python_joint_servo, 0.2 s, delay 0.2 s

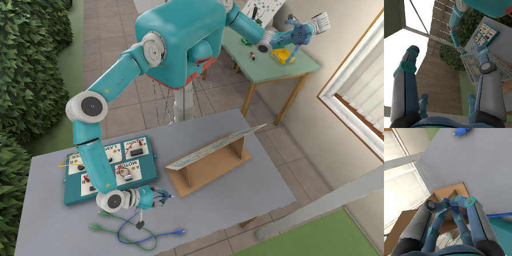R joints 30 92 -79 67 3 60 -59, 366 -586 122, 46 63 -63, -89 32 -32, 3, tips 0 -3 121, 13 0 121, 0 13 121, -5 0 123. L joints 55 26 -5 87 119 -87 21, 454 89 490, -28 -96 -7, -86 28 -42, 126, tips 0 73 123, 73 0 123, 0 -73 123, -73 0 123. Torso joints 499. Base. Camera 569 -721 880, -34 49 -80, 80 59 3
right.servo_j([0.521, 1.603, -1.386, 1.166, 0.060, 1.053, -1.031])
right.gripper.move(0.003)
right.move_thumb(0.000, -0.003, 0.121)
right.move_index(0.013, 0.000, 0.121)
right.move_middle(0.000, 0.013, 0.121)
right.move_ring(-0.005, 0.000, 0.123)
left.servo_j([0.956, 0.452, -0.080, 1.512, 2.085, -1.514, 0.364])
left.gripper.move(0.126)
left.move_thumb(0.000, 0.073, 0.123)
left.move_index(0.073, 0.000, 0.123)
left.move_middle(0.000, -0.073, 0.123)
left.move_ring(-0.073, 0.000, 0.123)
torso.move(0.499)
base.move(0.000, 0.000, 0.000)

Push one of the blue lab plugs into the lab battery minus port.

right.servo_j([0.290, 1.832, -1.432, 1.472, 0.479, 1.200, -0.818])
right.gripper.move(0.000)
right.move_thumb(0.000, 0.017, 0.105)
right.move_index(-0.016, 0.000, 0.099)
right.move_middle(0.000, -0.016, 0.099)
right.move_ring(0.028, 0.000, 0.092)
left.servo_j([0.957, 0.452, -0.080, 1.512, 2.085, -1.513, 0.364])
